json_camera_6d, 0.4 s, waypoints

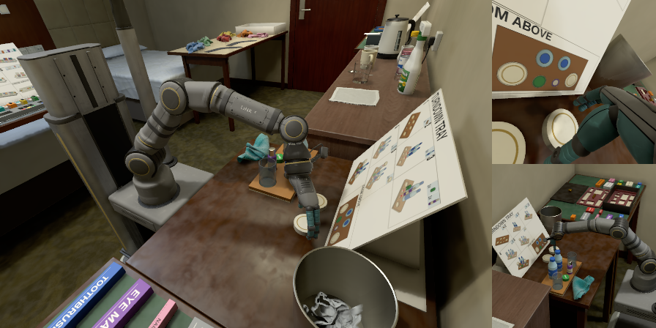R 148 134 578, 7 81 58, 10 57 -81, 81, tips 13 -9 104, 18 87 105, 3 88 105. Base. Camera 481, -7 -81 -58
{"arm": {"position": [0.148, 0.134, 0.578], "rotation": [0.993, -0.113, 0.046, 0.103, 0.571, -0.814], "gripper": 0.081, "thumb": [0.013, -0.009, 0.104], "index": [0.018, 0.087, 0.105], "middle": [0.003, 0.088, 0.105]}, "base": [0.000, 0.000, 0.000]}

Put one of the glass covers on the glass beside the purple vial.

{"arm": {"position": [0.149, 0.143, 0.585], "rotation": [0.992, -0.115, 0.045, 0.103, 0.571, -0.814], "gripper": 0.078, "thumb": [0.013, -0.003, 0.105], "index": [0.017, 0.082, 0.106], "middle": [0.003, 0.085, 0.105]}, "base": [0.000, 0.000, 0.000]}
